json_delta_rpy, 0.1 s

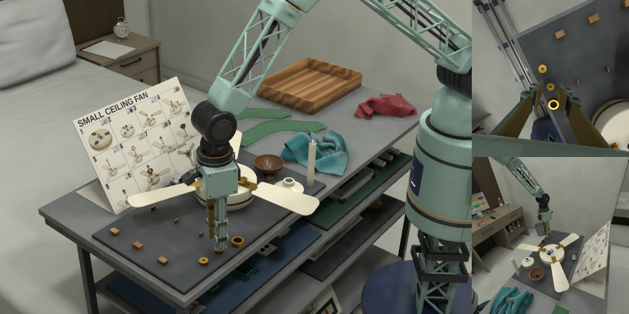R 739 423 871, -1 -1 -100, 37 -93 1, 39. Base. Camera 627 1719 1885, 4 -86 -51, -100 -5 0

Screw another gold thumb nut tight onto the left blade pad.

{"arm": {"rotation": {"roll": 0.2, "pitch": 0.0, "yaw": 0.1}}}
